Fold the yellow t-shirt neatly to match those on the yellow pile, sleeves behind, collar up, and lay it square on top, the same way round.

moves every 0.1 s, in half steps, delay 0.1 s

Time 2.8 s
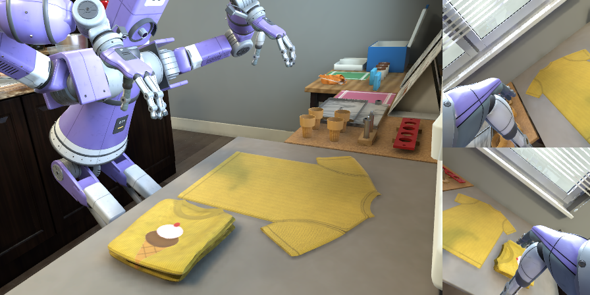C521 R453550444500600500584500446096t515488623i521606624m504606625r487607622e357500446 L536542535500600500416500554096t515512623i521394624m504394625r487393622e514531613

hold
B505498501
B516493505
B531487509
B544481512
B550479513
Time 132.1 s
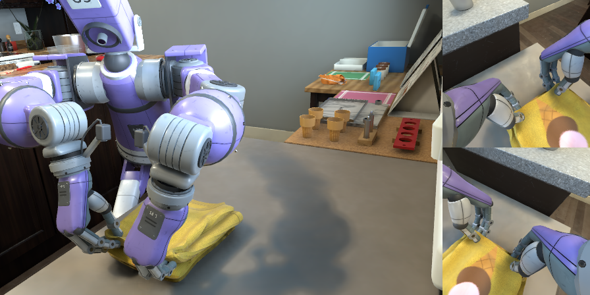C521 R446594386545583532469549419003t515540624i522558626m504558626r487552622e370540434 L469594372507583555557451566001t520459623i522442626m504444625r487449622e496547431

R497500494t501511496i499492497 L499502496
Rm501495498 L497500496
Rr500499500
hold
hold
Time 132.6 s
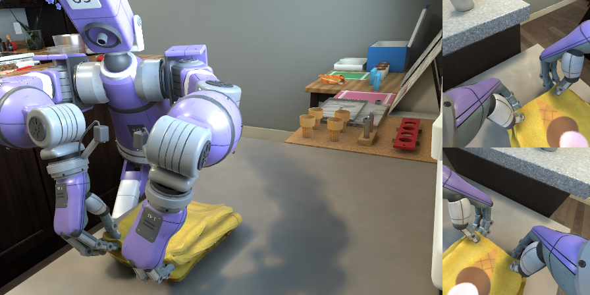C521 R445594385545583532469548418003t515540624i521558626m504558626r487551621e370539434 L469594371506583555558452566001t520459623i522442626m504444625r487449622e494547431

Rt501509497i499493497r500501500 Lt498480491i498515494m500505497r500499500
Rt501503499i500497499m500498499r500504500 Lt496491497i498508497m500501499r500496500
Rt500496500i500501499m500501499r500508500 Lt495503500i499501499m500497500r500492500
Rt500494500i500502499m500502499r500508500 Lt495507501i499498500m500495501r500492500
Rt500494500m500503499r500506500 Lt495508501i500498500r500494500
Ri500502500 Lt497507501i500498500
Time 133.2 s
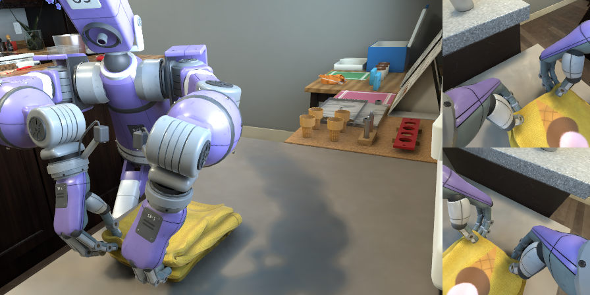C521 R445594385545583532469548418011t515534624i521560625m504560625r487560622e370539434 L469594371506583555558452566010t516465624i521440626m504440625r487441622e494547431

Rm500501500 Lt499503500
Rt500500501 Lt501500500
Rt500498500i500503500m500502500r500503500 Lt501502500i500497500m500497500r500497500
Lt500502500
Rt500498500m500502500
hold
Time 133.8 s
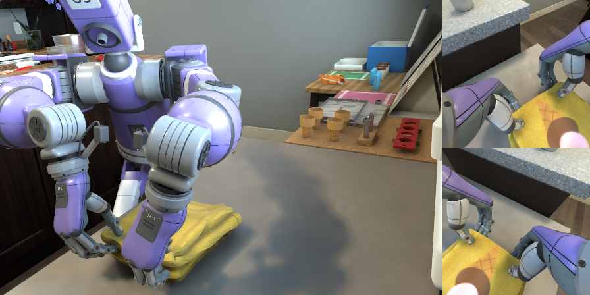C521 R445594385545583532469548418017t515531624i521563625m504563625r487563622e370539434 L469594371506583555558452566018t515470624i521437626m504437626r487437622e494547431

Rt500496500i500503500m500504500r500504500 Lt500503500i500497500m500497500r500496500
Rt500497500
Rr500503500
hold
Rt500498500i500502500m500502500r500502500 Lt500502500i500498500m500498500r500498500
R500498498 L500498498t500502500
Rt500498500
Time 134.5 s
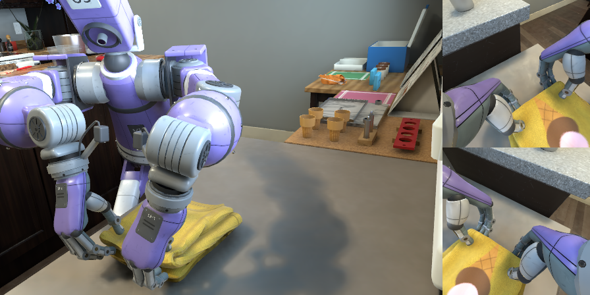C521 R445594385545583532469548418024t515527624i521566625m504567625r487567622e370539434 L469594371506583555558452566024t515473624i521434626m504434626r487433622e494547431

hold
Rt500498500i500501500m500501500r500501500 L500500500t500502500i500498500m500498500r500499500
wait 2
L500500498
R498498498 L500498498498500500500
R497498496498500500500 L497496496
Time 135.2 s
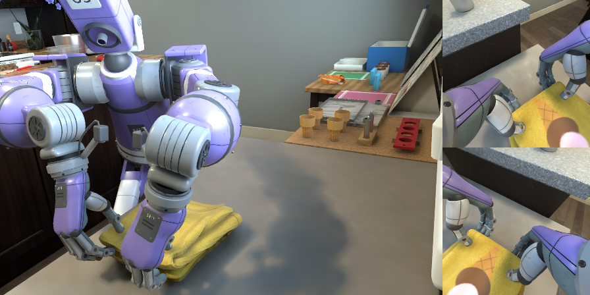C521 R445594384545583532469548418030t515524624i521569625m504569625r487570622e370539434 L468594370506583555558452566031t515476624i521430626m504430626r487430622e494547430

R497496493 L497496494498500500500
R496496491496500503500 L494496491496500503500
R494494489494500503500 L494496489494500503500
R494494489493500503500 L494494489494500503500
R494494489493500505500 L494492489493500503500
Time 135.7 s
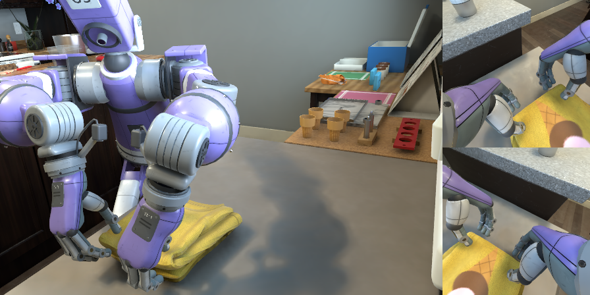C521 R444593382544585529468545416030t515524624i521569625m504569625r487570622e370538435 L467593368505585552558455568031t515476624i521430626m504430626r487430622e492546430

R494492491493500505500 L494492491493500503500
R497490493493500503500 L497492493493500505500
R497490494493500503500 L497490494493500505500
R497490496493500505500 L499488496493500505500
R500486498493500505500 L502488498491500504500
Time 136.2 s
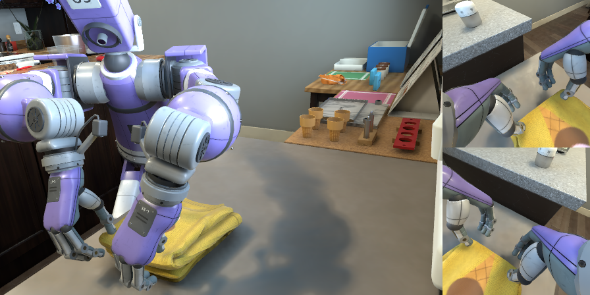C521 R443591380541588524466539414030t515524624i521569625m504569625r487570622e370537435 L466591366502588547560461570031t515476624i521430626m504430626r487430622e494546431

R502484500491500506500 L500486498491500506500
R500482500491500506500 L500482500491500506500
R500480500489500506500 L500478500491500506500
R500478500489500506500 L500478500489500506500e531492510
R500476500489500506500 L500476500489500508500
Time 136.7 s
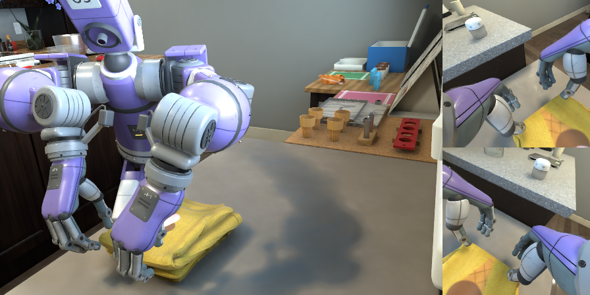C521 R443587379536592516465530411030t515524624i521569625m504569625r487570622e370533435 L466587365498592540562470573031t515476624i521430626m504430626r487430622e501546433

R500476502489500506500 L500476502489500508500
R500482500491500506500 L500480502491500506500
R500490500
hold
R500500500
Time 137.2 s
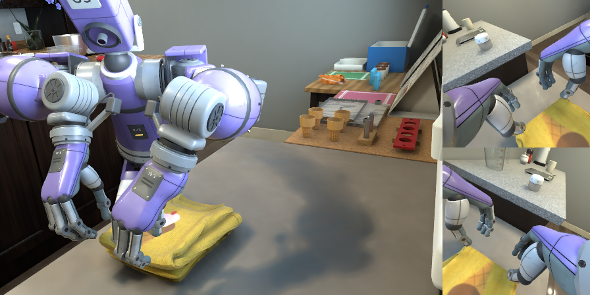C521 R442582379531595508463520409030t515524624i521569625m504569625r487570622e371529436 L466581365493595532563480575031t515476624i521430626m504430626r487430622e508545435

hold
R499498506t500499500i500502500m500501500r500501500e496492503 L507500503t500501500i500499500m500499500r500498500
R498498519498502498500e489486504 L518498509498496502500
R494496532496504499500t500497500i500503500m500503500r500503500 L527496515497494505500t500503500i500498500m500498500r500497500
R493496538494504499500 L534494518497494507500
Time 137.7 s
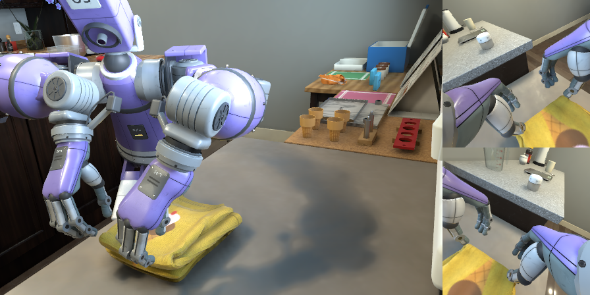C521 R442581382532594507463520409032t515524624i521570625m504570625r487571622e370527437 L468581366491595531562481576032t514476624i521430626m504429626r487429622e510546436

R492496540494504499500t500496500i500503500m500504500r500504500 L536496519499492506500t501504500i500497500m500497500r500497500
R492498544496504499500r500502500 L541498523499492506500
R493496546494504499500t500496500i500504500m500504500r500504500 L541498525497492507500t500504500i500496500m500496500r501496500
R493498550494504499500 L543498524497490507500
R496498552494506499500t501496500i500504500m500504500r500504500e487482509 L544500526497490507500t500504500i500496500m500496500r500496500
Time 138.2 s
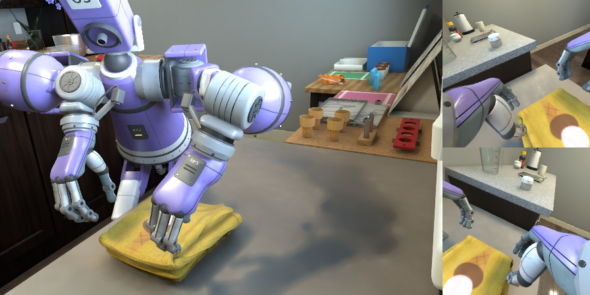C521 R440580393533594500459514410041t514519624i521575625m504575625r487575622e363524438 L478580372484595528557486581041t515481624i521425626m504425626r487424622e522548444

R495500550494506499500e493482507 L544498528497490507500
R498500551492506502500t500496500i500504500m500504500r500504500e499482506 L547500530497490507500t500504500i500496500m500496500r500497500
R500502553494506501500t500497500 L545502532497490507500r500497500
R502506555494506499500t500496500i500504500m500503500r500503500 L545506532497490507500t500504500i500496500m500496500r500496500
R505508556496506499500i500502500 L545508534499492506500
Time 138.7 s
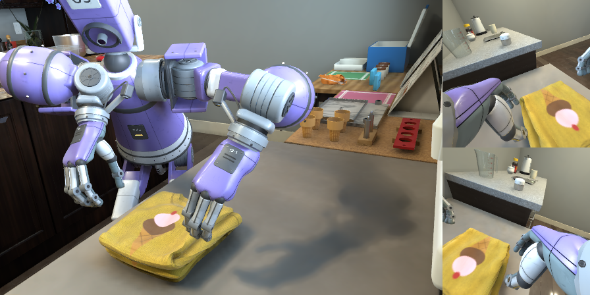C521 R440580406533594492454508412051t515514624i521580625m504580625r487581622e361520440 L489580379476594523550492586051t515486624i521420626m504420626r488420622e534550456

R506514560496506499500t500497500i500503500m500503500r500503500 L546514536499494506500t500503500i500497500m500497500r500497500
R507518556496506501500m500502500 L542518537499494506500
R506522550496506501500t500497500i500503500m500503500r500503500 L539520533497494505500t500503500i500497500m500497500r500497500
R508522543496506501500 L532522528497494505500
R507524533496506499500t500498500i500502500m500502500r500502500 L525524522499494504500t500502500
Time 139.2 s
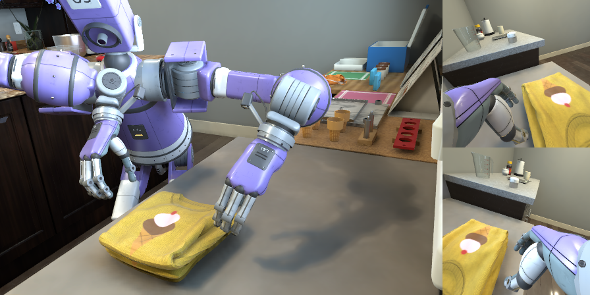C521 R441585420533593485449505414059t515510624i521584625m504584625r487584622e366521439 L500585388470593519545496589059t515490624i521416626m504416626r487416622e543552469

R506524521496504499500 L515524515501496504500
R504526511t500499500 L508526509500498502500
R503526507500502500500 L503526506e504498511
R503526504 L501528504
R503528504 L501526504
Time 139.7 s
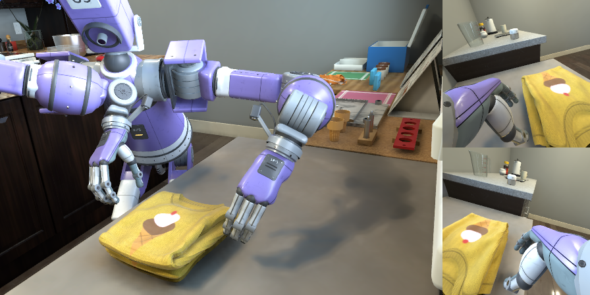C521 R442591425533593482447503416061t515509624i521585625m504585625r487585622e371524437 L503591391467593518542497591061t515491624i521415626m504415626r487415622e546552476

R504528501 L501530504
R504526499 L501526504
R504526499 L499526504
R502524500e505526495 L496522503
R502516500e501522496 L496518501
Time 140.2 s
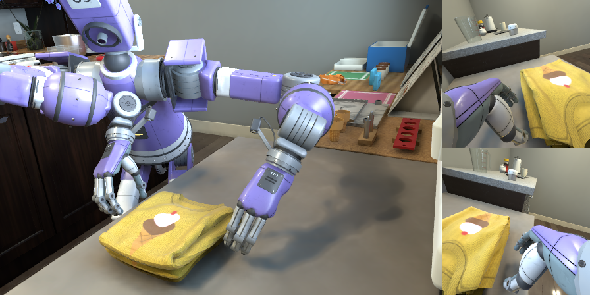C521 R443598425533593482446503416062t515509624i521585625m504585625r487585622e374529436 L503598392467593518542497591061t515491624i521415626m504415626r487415622e547553477

R500508500e502516498 L498508500
hold
hold
hold
hold
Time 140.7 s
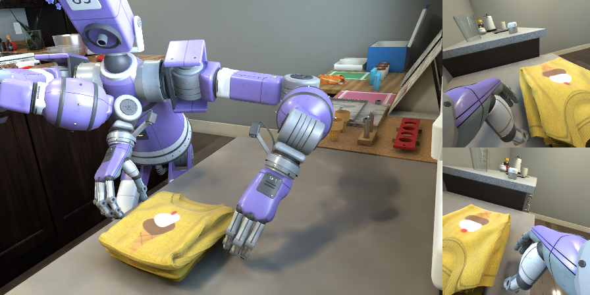C521 R443600425533593482446503416062t515509624i521585625m504585625r487585622e374532435 L503600393467593518542497591061t515491624i521415626m504415626r487415622e547554477

R504500497
R507500495 L498500498
R511500492 L496500499
R511500492 L494498499
R511500494 L494498499
R511498494 L492498500
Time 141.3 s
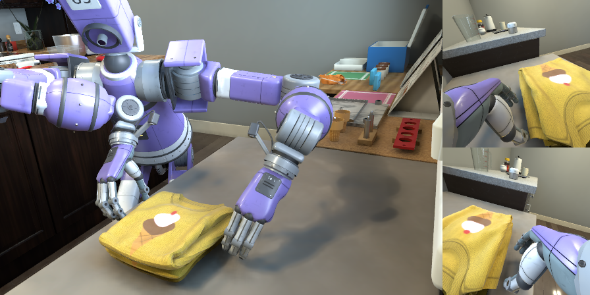C521 R445600423533593482447503416062t515509624i521585625m504585625r487585622e375532435 L502600392467593518542497591061t515491624i521415626m504415626r487415622e547554477

R509498494 L492498502
R509498494 L493498503
R509498494 L491496504
R507498495 L491498504
R506496497 L489498504
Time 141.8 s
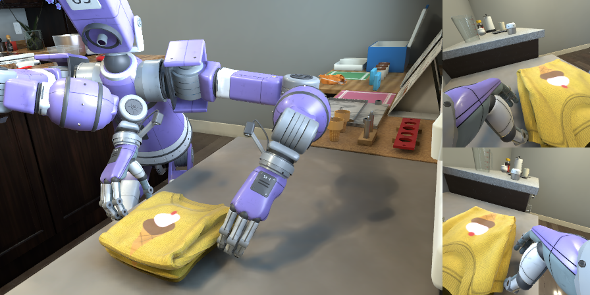C521 R448599422533593482447503416062t515509624i521585625m504585625r487585622e377533435 L500599393467593518542497590061t515491624i521415626m504415626r487415622e547554477

R506496497 L489498506
R507496497 L491496506
R507496497 L493496503
R507496497 L491496504
R506496497 L491496504
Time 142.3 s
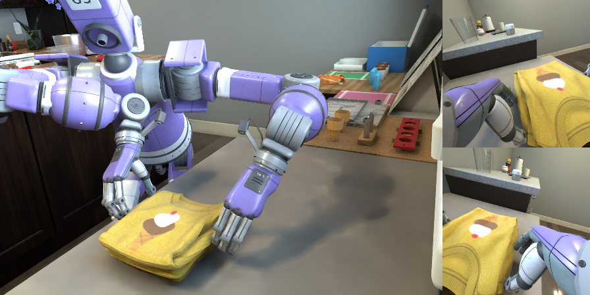C521 R450598421533593482446503416062t515509624i521585625m504585625r487585622e378532435 L497598394467593518542497591061t515491624i521415626m504415626r487415622e547554477

R506496497 L493496503
R506496497 L493496503
R506496497 L494496503t501501500
R504496497 L496498503
Lt502501500
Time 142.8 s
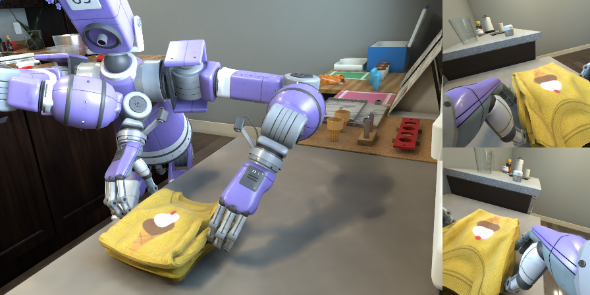C521 R451597420533593482447503416062t515509624i521585625m504585625r487585622e379532435 L495597395467593518542497590061t514491624i521415626m504415626r487415622e547554477

L498500502
hold
L500500500
hold
Lt501500500
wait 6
Lt500499500
hold
hold
hold
hold
hold
R498500500 L502500498
R494500503 L505500495
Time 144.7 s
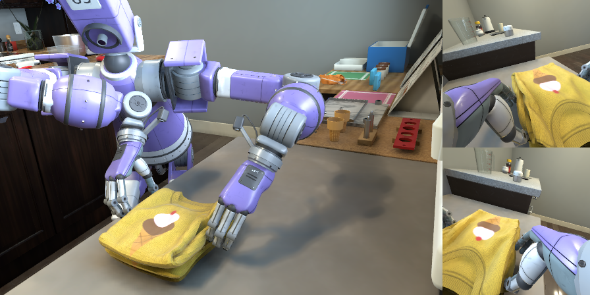C521 R451597420533593482447503416062t515509624i521585625m504585625r487585622e379532435 L495597395467593518542497590062t515492624i521415626m504415626r487415622e547554478

R491500504 L509500494e500492500
R489500504 L511500494
R489500506 L511500492
R489500504 L511502492
R488500502 L511500492
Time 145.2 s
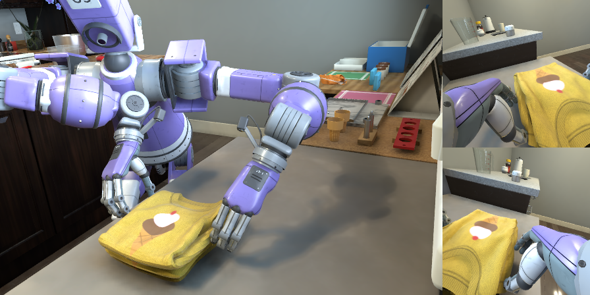C521 R449597421533593482447503416062t515509624i521585625m504585625r487585622e377532435 L497597394467593518542497591061t515491624i521415626m504415626r487415622e547553477

R486500501 L510500490
R484502499e488494502 L508500486
R483502495 L505502485
R484502491 L503502483
R484502491 L500502482
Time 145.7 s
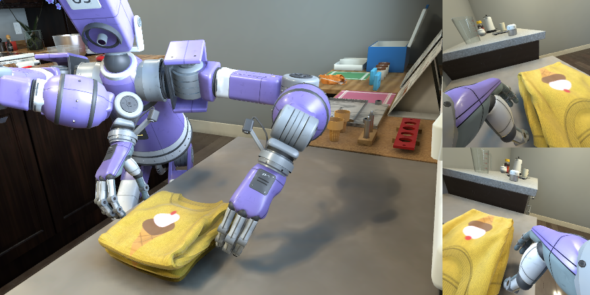C521 R445597421533593482446503416062t515509624i521585625m504585625r487585622e374531435 L500597391467593518542497590061t515491624i521415626m504415626r487415622e546554475

R486504491 L499502482
R488502492e484514499 L499502486
R493500495 L500500492
hold
hold
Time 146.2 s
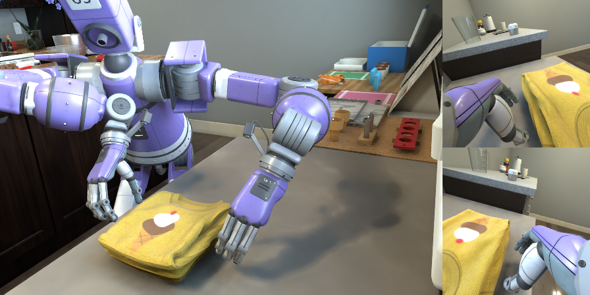C521 R442598419533593482446503416062t515509624i521585625m504585625r487585622e369533435 L500598387467593518543497590061t515491624i521415626m504415626r487415622e544555471

hold
R503502504t500501500i500499500m500499500r500499500 L501500504t500499500i500501500m500501500r500501500
R505502507t500502500i500497500m500498500r500498500 L503500507500498500500t500498500i500502500m500502500r500502500
R508502511t500505500m500499500 L506500511t500496500i500501500
R508500511t500502500m500498500 L507500513t500490499i500504499m501503499r500503500
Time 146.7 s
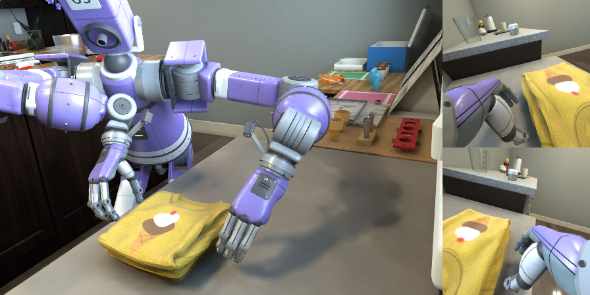C521 R443598420533593482447503416059t515510624i521583625m504584625r487584622e370533435 L500598388467593518542497591059t515490624i521417626m504416626r487416622e544555472

R508500511t500504500i500497500r500497500 L505502513500500502500t500499500i500500499m500501500
R508502511t501510499i500493500m500496500r500495500 L505502513t500493500i500505500m500503500r500504500
R508502511500502498500t500503500i500497500m500496500 L505500513t500501500i500502500m500502500r500502500
R508500511t500505500i500497500m500497500r500495500 L505500513t500496500m500501500r500505500
R508500511t499499500i500499500r500498500 L502500512502498500500t500489498i500507499m500504499
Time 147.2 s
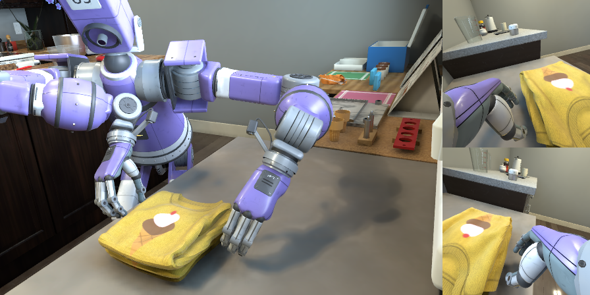C521 R445598423534592482446503416046t515517624i521578625m504580625r487579622e373534435 L501598391466592518542498591049t515484624i521421625m504420625r487420622e546554475

R508500509i500499500r500497500 L500500510t500498500i500504500m500505500r500504500
R507500505t500506500i500496500m500497500 L498500509t500497500m500503500
R506500501500502498500t500501500i500498500m500498500 L495500507500500502500t500504501
R510500498t500504500i500498500 L493500505m500501500
R511500496500500500500t500498500i500501500m500498500 L491500506
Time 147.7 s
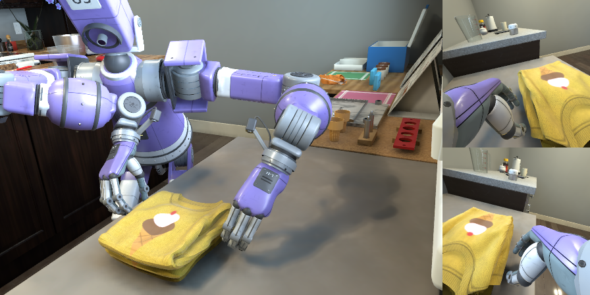C521 R447598424534592481445503416041t515520624i521575625m504577625r487576622e375534435 L501598394466592518541497591041t515480624i521425625m504423625r487424622e547553478

R513500495 L491498508
R513500495 L489498508t500501500
R513500493 L489498508
R513500493 L489498506
R513500493 L491498506
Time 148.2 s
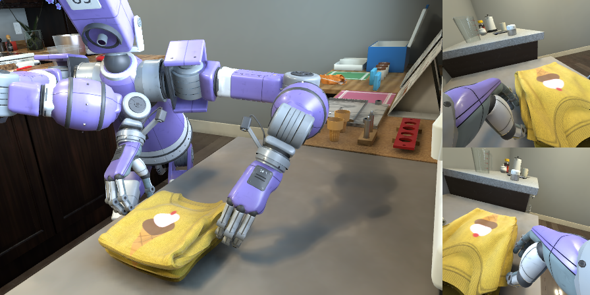C521 R450598423534592481445503416042t515519624i521575625m504575625r487576622e378535435 L498597396466592518541497591042t515481624i521425625m504425625r487424622e548553479

R511498494 L491498506
R511498494e511492502 L491498506
R511498494 L491498504
R509498494 L491500504
R507500497 L491502504
